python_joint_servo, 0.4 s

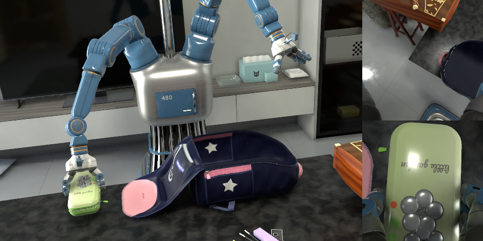R joints 13 81 -34 56 63 25 16, 640 -379 81, 44 4 -90, 8 -100 0, 100, tips 0 -62 117, 15 61 118, -15 62 118. L joints -21 23 -58 122 -21 -1 114, 445 443 379, 47 33 -82, 57 -82 0, 115, tips 0 91 100, 15 -91 103, -15 -91 103. Torso joints 19. Camera 1959 -80 861, -92 5 -39, 9 99 -9
right.servo_j([0.234, 1.414, -0.585, 0.976, 1.106, 0.429, 0.282])
right.gripper.move(0.100)
right.move_thumb(0.000, -0.062, 0.117)
right.move_index(0.015, 0.061, 0.118)
right.move_middle(-0.015, 0.062, 0.118)
left.servo_j([-0.366, 0.398, -1.008, 2.133, -0.360, -0.024, 1.989])
left.gripper.move(0.115)
left.move_thumb(0.000, 0.091, 0.100)
left.move_index(0.015, -0.091, 0.103)
left.move_middle(-0.015, -0.091, 0.103)
torso.move(0.019)

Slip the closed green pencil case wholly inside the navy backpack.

right.servo_j([0.222, 1.386, -0.585, 1.009, 1.102, 0.430, 0.279])
right.gripper.move(0.085)
right.move_thumb(0.000, -0.042, 0.119)
right.move_index(0.015, 0.043, 0.120)
right.move_middle(-0.015, 0.047, 0.121)
left.servo_j([-0.365, 0.397, -1.007, 2.133, -0.360, -0.024, 1.989])
left.move_middle(-0.015, -0.091, 0.102)
